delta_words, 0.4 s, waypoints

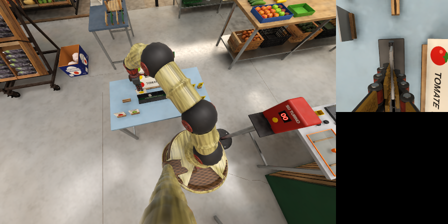R -236 819 547, 0 100 0, -22 0 98, 4. Camera 1012, 0 93 37, 100 0 0

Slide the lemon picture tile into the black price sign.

R down 10 near 1 tipaway 0 close 4
